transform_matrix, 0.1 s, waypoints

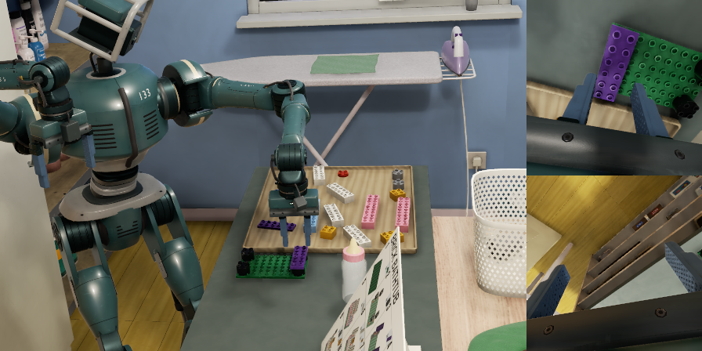R 433 -250 326, 1 0 -100, -35 94 -1, 110. L 579 206 70, 1 1 -100, -58 -82 -1, 40. Base. Camera 1961 -648 945, -80 45 -40, 52 85 -7
right matrix: -0.937 -0.348 0.007 0.433 -0.348 0.937 -0.003 -0.250 -0.005 -0.005 -1.000 0.326; gripper: 0.110
left matrix: 0.816 -0.579 0.007 0.579 -0.579 -0.816 0.006 0.206 0.002 -0.009 -1.000 0.070; gripper: 0.040
base: 0.000 0.000 0.000

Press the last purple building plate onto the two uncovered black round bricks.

right matrix: -0.939 -0.344 0.008 0.433 -0.344 0.939 -0.003 -0.250 -0.006 -0.005 -1.000 0.325
left matrix: 0.873 -0.489 0.007 0.562 -0.489 -0.872 0.006 0.212 0.003 -0.009 -1.000 0.079; gripper: 0.049
